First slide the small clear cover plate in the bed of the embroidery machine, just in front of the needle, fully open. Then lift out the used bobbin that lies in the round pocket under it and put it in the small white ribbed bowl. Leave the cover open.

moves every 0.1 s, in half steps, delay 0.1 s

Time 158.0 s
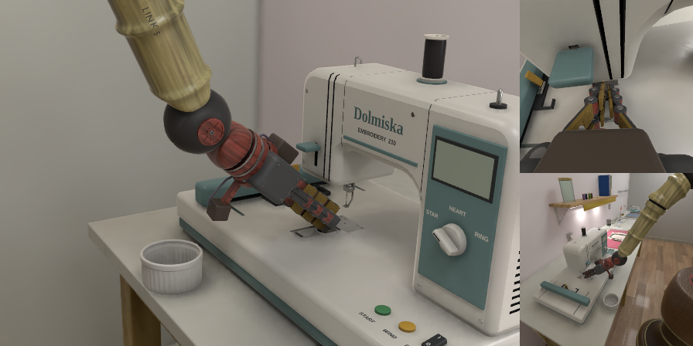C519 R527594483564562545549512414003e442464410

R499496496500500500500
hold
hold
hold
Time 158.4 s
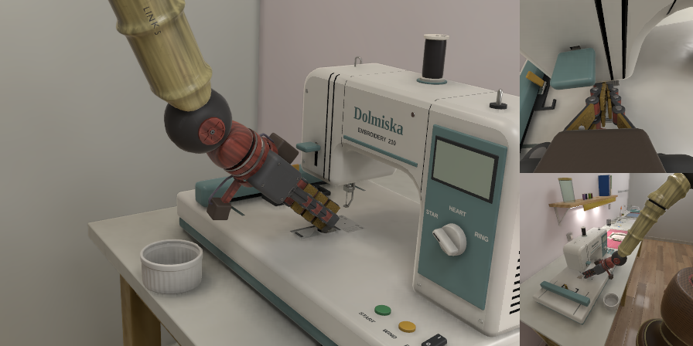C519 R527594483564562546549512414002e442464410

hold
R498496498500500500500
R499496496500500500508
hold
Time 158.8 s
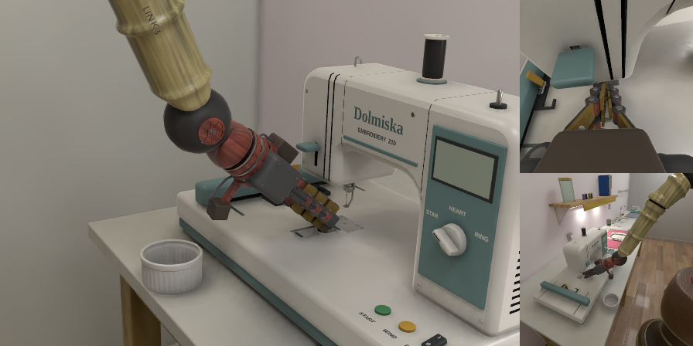C519 R526594483564562546549512414003e442463410

hold
hold
R498496500500500500510
hold
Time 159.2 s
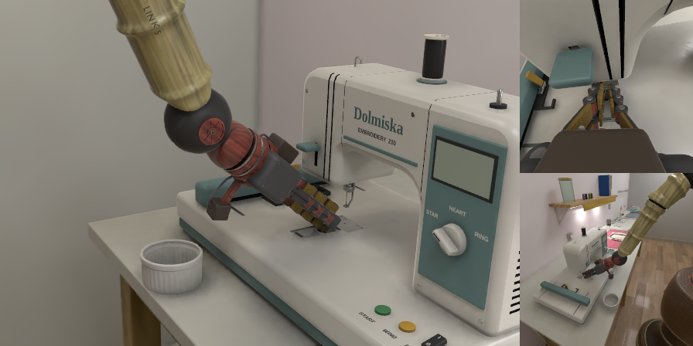C519 R526594483564562546549512414007e442463410

hold
hold
hold
R499498494498502500500
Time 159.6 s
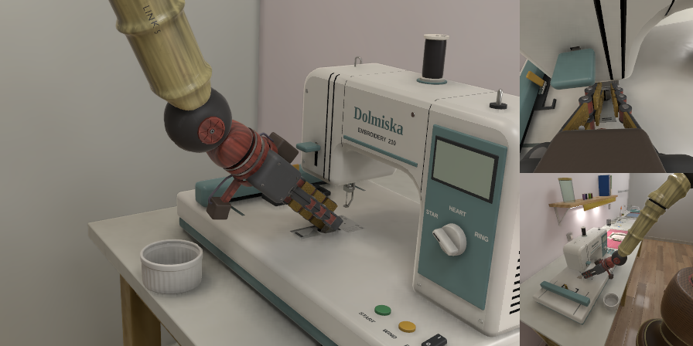C519 R526594483563562546549512414017e442463410

R499500490496502501500
R499504490496502501500
R499508492
R497508494
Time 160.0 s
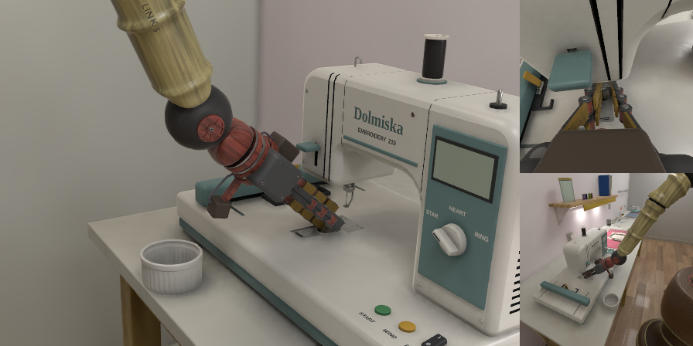C519 R527594482564564543548511413017e442463410

hold
hold
R499510496
R499512496498498500500
R500516496
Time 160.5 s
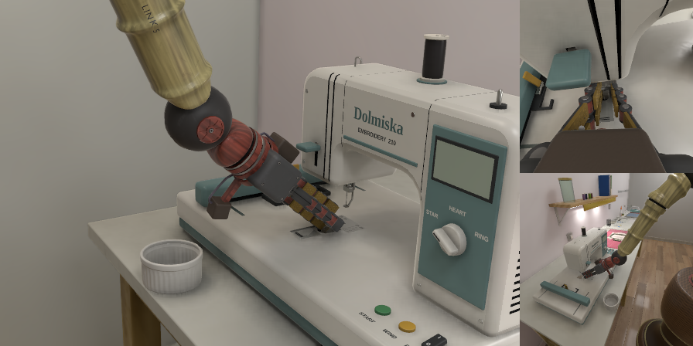C519 R527594482564563544548511413017e442463410

R500518496498500502492
R498518498498500502500
hold
hold
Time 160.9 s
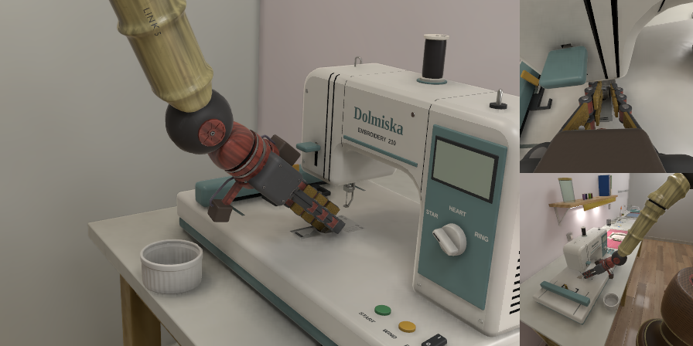C519 R527595481564563544549511413017e442464411

hold
hold
hold
hold
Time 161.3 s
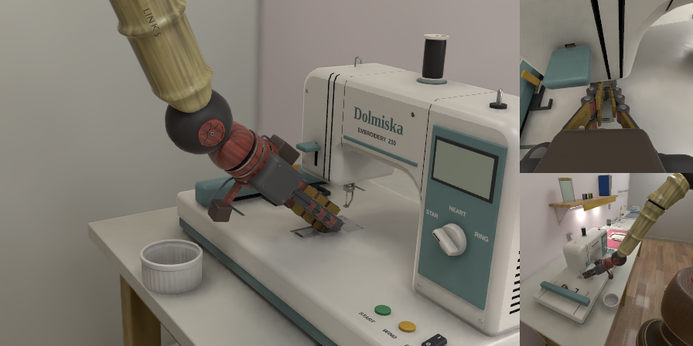C519 R527595482564563544549511413011e442464411

hold
R497512494500500502497
hold
hold
hold
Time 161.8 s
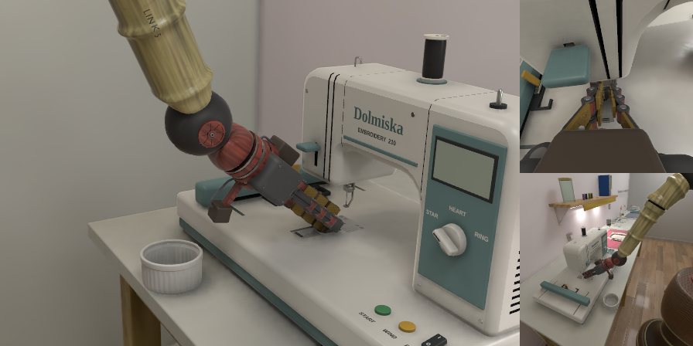C519 R527595482564562544549511414011e442464411

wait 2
R497510496
R496508498
R496504500
R496500500
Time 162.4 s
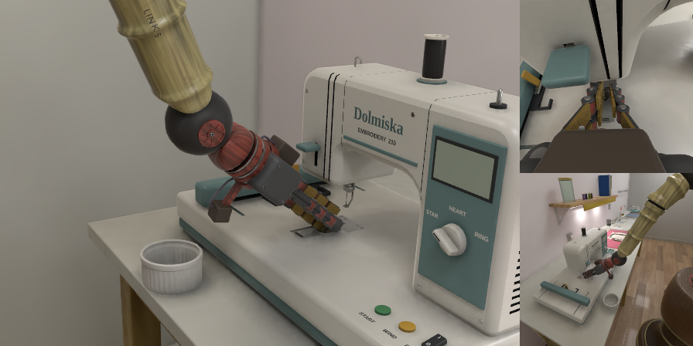C519 R527595482564563544549511413011e442464411

R494494497502500498500
R492488497505500493500
R491482495507500489500
R489478493509498489500
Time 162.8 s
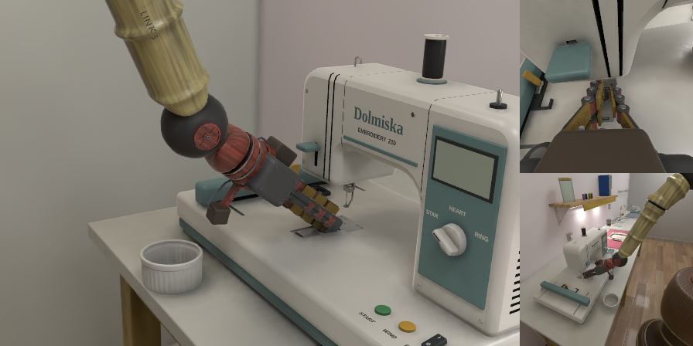C519 R527594482566560545549511414011e442464411

R482480486507498491500
R476482483505500495500
R483488488
R493494495
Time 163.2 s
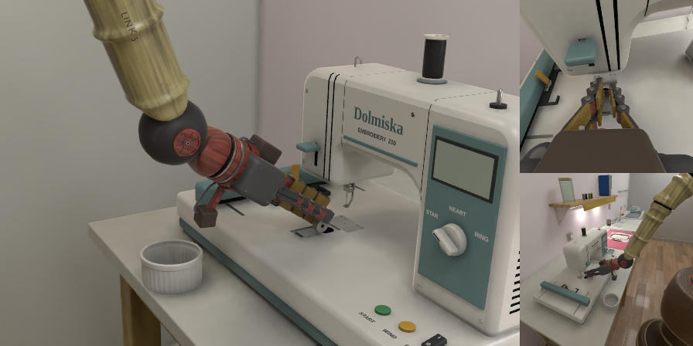C519 R523591480569554548550512414011e439463408

hold
hold
R477488489
R455480476
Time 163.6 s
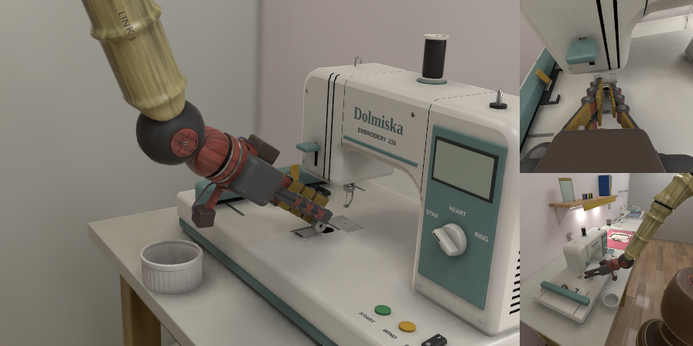C519 R522591479569554548550512414011e438463408

R427472467498498504500
R410470465493496509500
R401470470486492516500
R398476473481490522500
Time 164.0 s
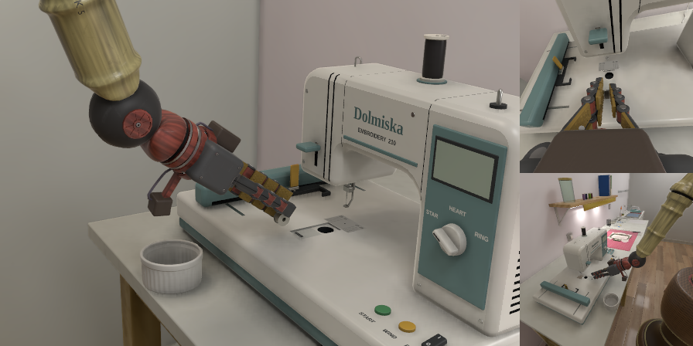C519 R506586473566559547551511415011e429455402

R396482479479488526500
R393492485477488525500
R396508497479488526500
R403526506479488526500
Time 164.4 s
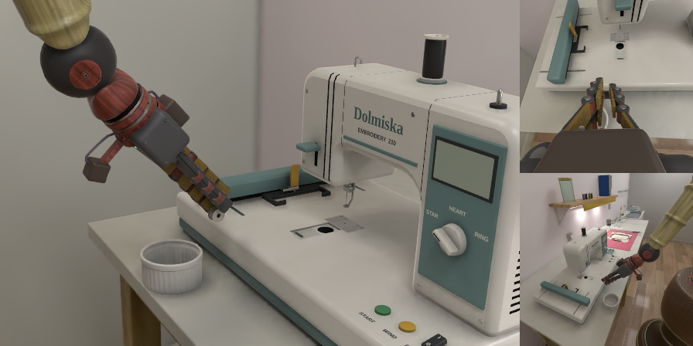C519 R484583469550576542557507418011e418443395

R428540513483490522500
R456542517488492517500
R481526510493496509500
R492506501498498504500
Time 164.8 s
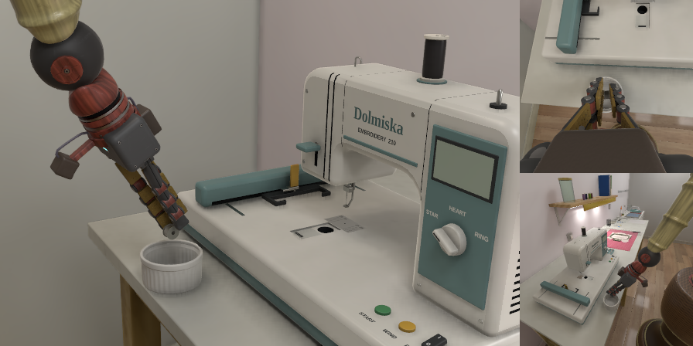C519 R471591472537586535561506421011e419440403

R496496498
hold
R498500498
R500514498
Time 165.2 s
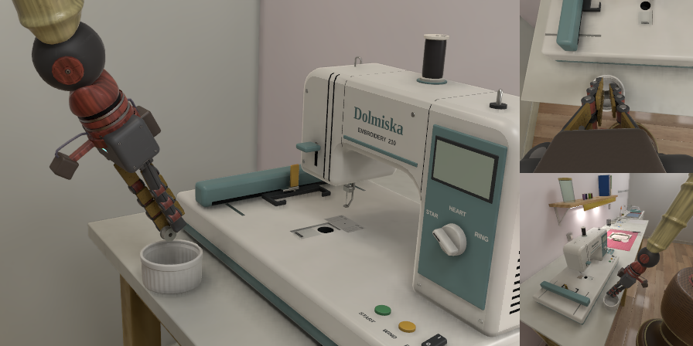C519 R471591472536586535561506421011e420440404

R500528498502500502500
R498538498
R497542496
R496536498
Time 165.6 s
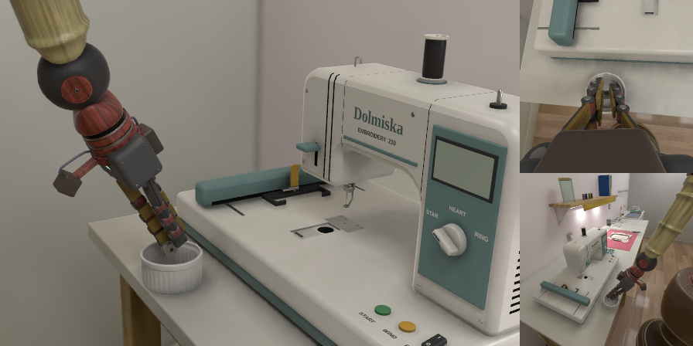C519 R471599472535587536561508421011e421445405

R496526498
R498512498
R498502498
hold
